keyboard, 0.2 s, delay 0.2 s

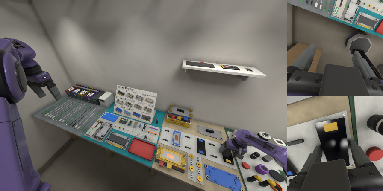R 604 747 301, 0 100 0, 91 0 -41, 73. L -479 297 390, 0 100 0, 98 0 -21, 94. Base. Camera 765, 0 60 80, 100 0 0

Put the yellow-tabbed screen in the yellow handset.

R> s1 x15
